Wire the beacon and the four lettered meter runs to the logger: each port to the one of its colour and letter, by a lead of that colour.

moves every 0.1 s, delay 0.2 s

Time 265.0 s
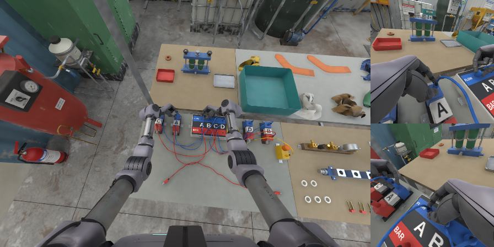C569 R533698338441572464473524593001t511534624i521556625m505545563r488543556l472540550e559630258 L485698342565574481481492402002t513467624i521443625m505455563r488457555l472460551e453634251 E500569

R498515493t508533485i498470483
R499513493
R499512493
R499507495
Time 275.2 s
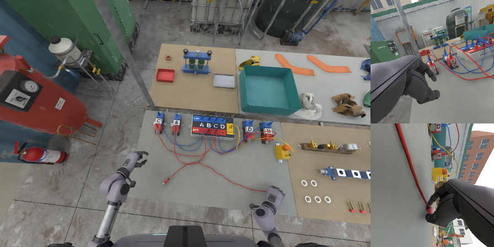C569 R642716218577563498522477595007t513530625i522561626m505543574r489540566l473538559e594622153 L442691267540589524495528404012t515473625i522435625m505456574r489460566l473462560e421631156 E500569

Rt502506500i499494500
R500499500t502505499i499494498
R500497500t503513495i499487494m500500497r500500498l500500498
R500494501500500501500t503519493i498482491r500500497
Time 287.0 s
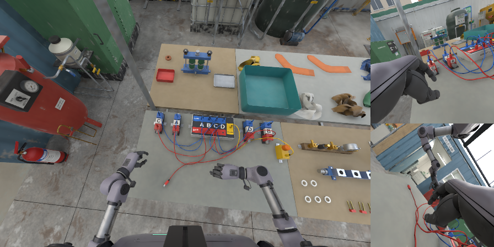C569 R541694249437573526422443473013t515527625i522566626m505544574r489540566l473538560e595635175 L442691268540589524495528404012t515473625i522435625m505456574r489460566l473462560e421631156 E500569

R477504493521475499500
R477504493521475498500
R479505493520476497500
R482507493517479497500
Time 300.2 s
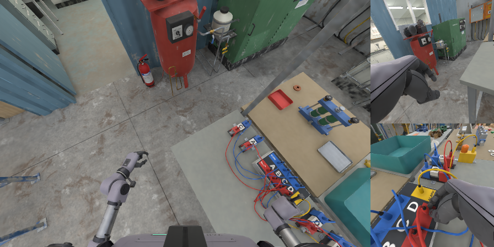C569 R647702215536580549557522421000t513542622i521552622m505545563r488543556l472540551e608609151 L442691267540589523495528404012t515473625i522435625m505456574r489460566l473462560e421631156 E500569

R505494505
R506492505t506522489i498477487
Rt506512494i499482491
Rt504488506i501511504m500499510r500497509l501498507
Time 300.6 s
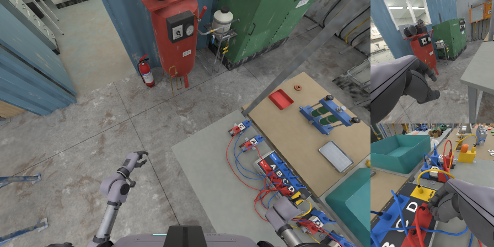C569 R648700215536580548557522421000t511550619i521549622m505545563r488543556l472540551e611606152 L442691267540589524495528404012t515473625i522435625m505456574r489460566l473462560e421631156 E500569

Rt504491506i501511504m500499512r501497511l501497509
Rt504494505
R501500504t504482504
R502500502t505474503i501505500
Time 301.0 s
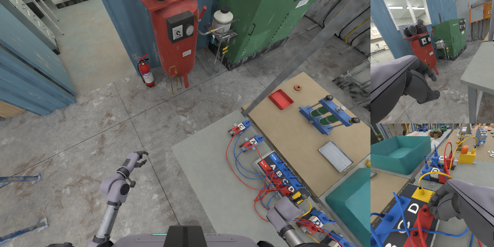C569 R648700215536580548557522421000t512550621i521559625m505544574r489540566l473537560e612605152 L442691267540589523495528404012t515473625i522435625m505456574r489460566l473462560e421631156 E500569

R501499502499499497500t505469503i500505500
R499496507495499492500t505469503
R496494513493499488500t505471503
R496494515494499488500t505472504
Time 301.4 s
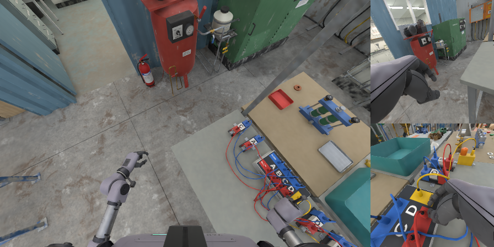C569 R649699213539580545558516420001t514538621i522563625m505544574r489540566l473537560e609608151 L442691267540589523495528404012t515473625i522435625m505456574r489460566l473462560e421631156 E500569

R499495513497499490500t506474504
Rt499504501
Rt496514500
Rt496517500
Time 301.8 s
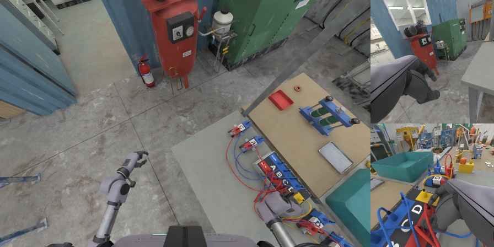C569 R648697217549577541560504420027t519512625i522564625m505544574r489540566l473537560e601616152 L442691268540589524495528404012t515473625i522435625m505456574r489460566l473462560e421631156 E500569

hold
hold
Rt500501500i500499500
R499499500500500499500t500503500i500496500
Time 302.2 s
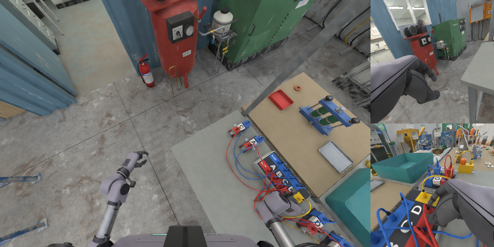C569 R648697217549577541560504420011t515528625i522564625m505544574r489540566l473537560e601616152 L442691267540589524495528404012t515473625i522435625m505456574r489460566l473462560e421631156 E500569

R498501501501499497500t500505500i500495500
R497502501503499495500t500506500i500495500
R498502500503499496500t500501500i500495500
R499501500502500498500t500502499i500498499
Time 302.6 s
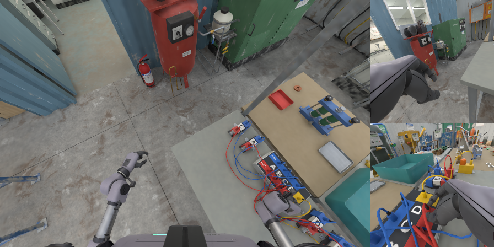C569 R647698217552574542561503421005t515532625i522560626m505544574r489540566l473537560e599618151 L442691268540589524495528404012t515473625i522435625m505456574r489460566l473462560e421631156 E500569

Rt501514495i499486494m500500498r500500498l500501498
R500500500501500501500t503527489i498476488m500500497r500500497l500500497
R502500499503500504500t504534485i497469483m500500497
R503501498506500508500t505532485m500500497r500500497l500500498
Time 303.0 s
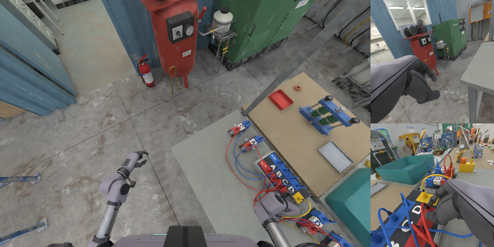C569 R647698217553573544561504421002t514534624i521558625m505544573r489540565l473538558e598618151 L442691268540589524495528404012t515473625i522435625m505456574r489460566l473462560e421631156 E500569

R501506498t506529488i498474486m500500497r500500497l500500498
R498511498502500503500t508532485i498472484m500500497l500500498
R496515498m500500497r500500497l500500498
R496517499t506532485m500500497l500500498
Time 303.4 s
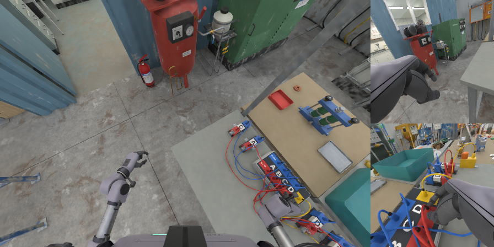C569 R647698217548573549561512422001t513534624i521556625m505544569r489540561l473537556e601615150 L442691268540588524495528404012t515473625i522435625m505456574r489460566l473462560e421631156 E500569

R497516500499500501500m500500497r500501497l500501498
R500507506t505519491i498479488m500500497r500501497l500501498
R503499506t504515493i498479489m500500497l500501498
R505492506t504510496i499484492m500501498r500501499l500501499
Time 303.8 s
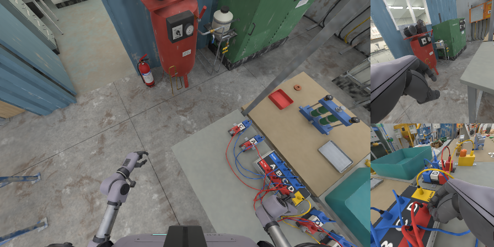C569 R647702215548574548560512421000t513547619i521551623m505544565r488541558l473538553e598617150 L442691267540589524495528404012t515473625i522435625m505456574r489460566l473462560e421631156 E500569

R505492506t504505499i499489495m500501500r500501500l500501499
Rt504501501i499493498m500500502r500501501l500501501
Rt504492505i501508503m500499511r500498509l500499508
Rt504495504
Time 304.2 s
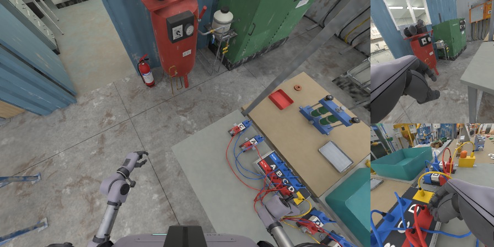C569 R648700215547574547560512421000t511547620i521551624m505544565r488542558l472539553e601614150 L441691267540589523495528404012t515473625i522435625m505456574r489460566l473462560e421631156 E500569

Rt504486504m500500506r500499506l500499505
R500500504500500500500t505480504i500505501m500500502r500500502
R499499502498500500500t506473504i501506500r500500501
R499494506496499499500t506472504
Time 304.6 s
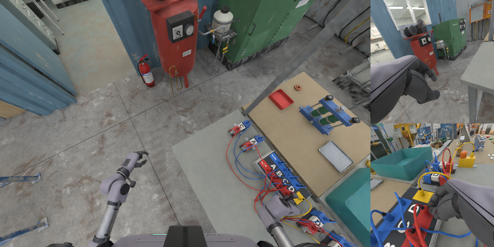C569 R647700214547575546560512421000t513543622i522560626m505544574r489540565l473538559e601614150 L442691267540589523495528404012t515473625i522435625m505456574r489460566l473462560e421631156 E500569

R501490509494499499500t505478502
R501490505494500499500t499499500
R500493502t497508499
R500497501t497511499
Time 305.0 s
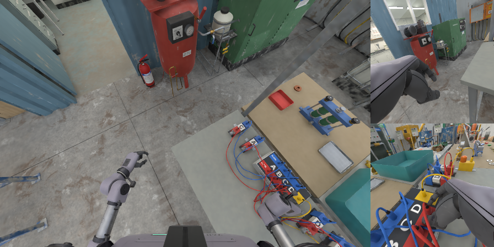C569 R647697217547577542561506421021t518518625i522564626m505543574r489540566l473538559e602615151 L442691268540589524495528404012t515473625i522435625m505456574r489460566l473462560e421631156 E500569

R500499500499500500500
hold
R500500500
Ri500498500
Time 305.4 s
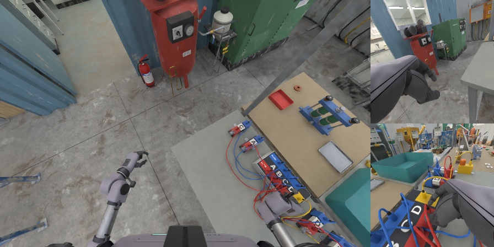C569 R647696217548578541561504421010t515528624i522564626m505543574r489540566l473538559e603615151 L442691268540589524495528404012t515473625i522435625m505456574r489460566l473462560e421631156 E500569

Rt500504500i500495500
R500499500501500500500
R500498500503500497500t500505500i500495500
R501497499505500495500t500504500i500495500
R500499499504500497500t500502500i500495500
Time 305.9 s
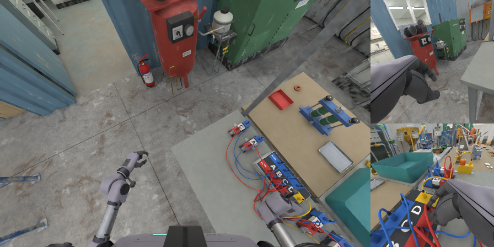C569 R647695217550576543561505421004t515532624i521558626m505543574r489540566l473538559e602615151 L442691268540589524495528404012t515473625i522435625m505456574r489460566l473462560e421631156 E500569

R500500499502500499500t500499500i500494500
R500500500t500502500i500497500
R500500500t500509498i499493497m500500499r500500499
R501501499503500503500t501510497m500500497r500500498l500500498
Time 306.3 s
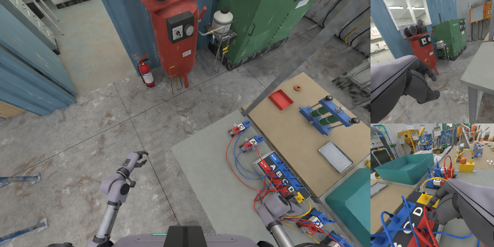C569 R648695217551573545561506421002t515532625i521555626m505543574r489540566l473538559e601615150 L442691268540589524495528404012t515473625i522435625m505456574r489460566l473462560e421631156 E500569

R502502497506500505500t501511497i500492497r500500497
R501505497505500505500m500500497l500500498
R499508499t501509498r500501498
R496512500l500500499
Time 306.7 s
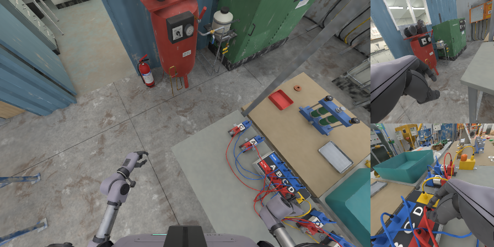C569 R648695216548573549561513422000t515534624i521554626m505543571r489540563l473538557e604611149 L442691267540589524495528404012t515473625i522435625m505456574r489460566l473462560e421631156 E500569

R495515500
R495517499i499492497
R495517501
R495517501
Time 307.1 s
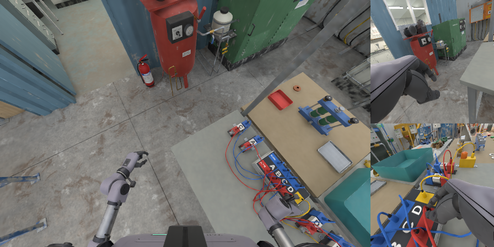C569 R647697216548572550561513422000t517534625i521555626m505543570r489541562l473538556e601613149 L442691267540588524495528404012t515473625i522435625m505456574r489460566l473462560e421631156 E500569

R495517501
Ri499488496
Ri499491497
hold
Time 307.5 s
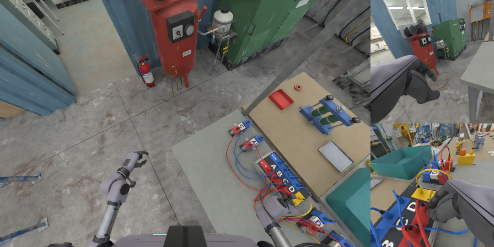C569 R646701215547574549560514421000t515541623i521553625m505543570r489541562l473538556e599616150 L442691267540589523495528404012t515473625i522435625m505456574r489460566l473462560e421631156 E500569

hold
R504500506
R506500505
R506500506
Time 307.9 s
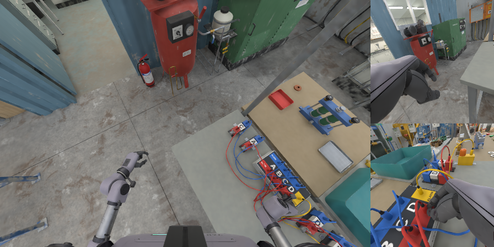C569 R647701215547574548560514421000t515541623i521552626m505543570r489541562l473538556e599616150 L442691267540589523495528404012t515473625i522435625m505456574r489460566l473462560e421631156 E500569

Ri500495498
Rt502505498
hold
R504500506t502504499i500497499
R502500503t501501500i500499500
R500499501500500500500t500500501i500501500
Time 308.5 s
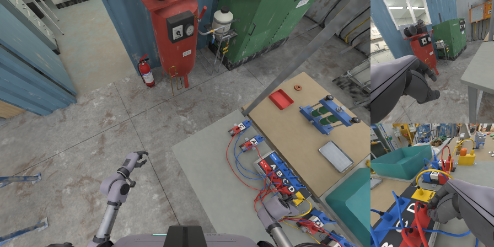C569 R647702215547574549560514421000t514539623i521551625m505543570r489541562l473538556e600615150 L441691267540589523495528404012t515473625i522435625m505456574r489460566l473462560e421631156 E500569

R500498501t500499500
R500498500t500498500i500501500
R495496495i500501500
R488494489t500496500i500503500
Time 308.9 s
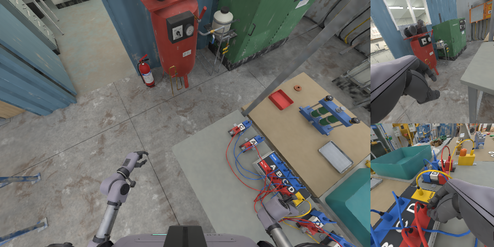C569 R647701214547574549560514421000t514538623i521553625m505543570r489541562l473538556e600614149 L442691268540589524495528404012t515473625i522435625m505456574r489460566l473462560e421631156 E500569

R480492481t500493500i501509500m500500501r500500501l500500501
R474488477501501500500t501489501i501512500m500500503r500499502l500500502
R471479483503503498500t501487501i501513500r500499503
R470470493506506497500t501487501i501512501m500500503l500500502
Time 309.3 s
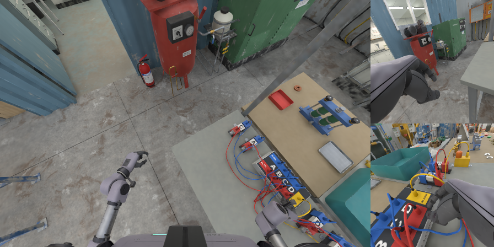C569 R640697208547574549559514421005t514532624i522560625m505543571r489541563l473538557e596611143 L442691268540589524495528404012t515473625i522435625m505456574r489460566l473462560e421631156 E500569

R470462507511509497500t500488500i501511500r500500502
R472458516515511497500i501508500
R477460520516510498500t500497500
R481464519515509498500
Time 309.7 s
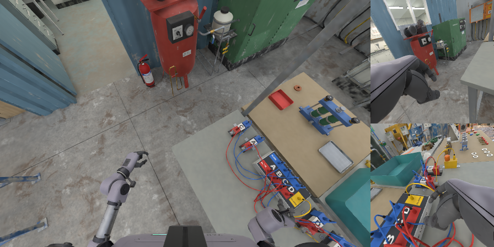C569 R628682209555565552551523417026t515517624i523574625m505543574r489540566l473538559e586609136 L442691268540589524495528404012t515473625i522435625m505456574r489460566l473462560e421631156 E500569

R486472516513507498500
R489480512509505499500
R494490507505503499500
hold
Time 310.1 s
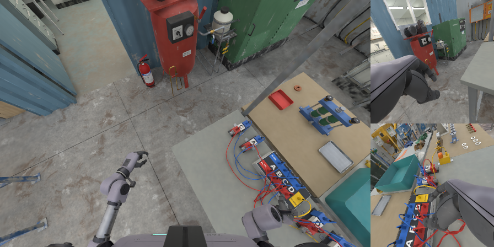C569 R622670215562554556543537417028t515517624i523576625m505543574r489540566l473538559e578611135 L442691268540589524495528404012t515473625i522435625m505456574r489460566l473462560e421631156 E500569

hold
hold
hold
hold
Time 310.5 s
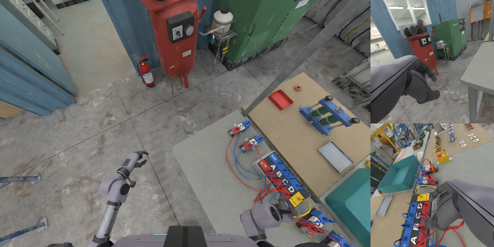C569 R621669216563553557542538418028t515517624i523576625m505543574r489540566l473538559e577612136 L442691268540589524495528404012t515473625i522435625m505456574r489460566l473462560e421631156 E500569

hold
hold
hold
hold
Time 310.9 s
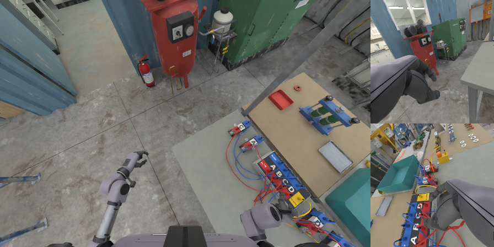C569 R621669216563553557542538418028t515517624i523576625m505543574r489540566l473538559e577612136 L442691268540589524495528404012t515473625i522435625m505456574r489460566l473462560e421631156 E500569

hold
hold
hold
hold
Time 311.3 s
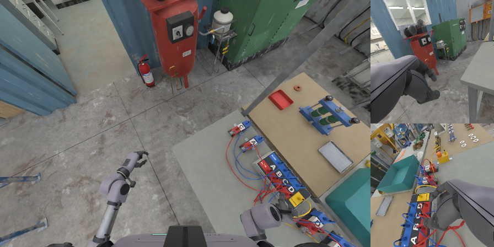C569 R621669216563553557542538418028t515517624i523576625m505543574r489540566l473538559e577612136 L442691268540589524495528404012t515473625i522435625m505456574r489460566l473462560e421631156 E500569

done
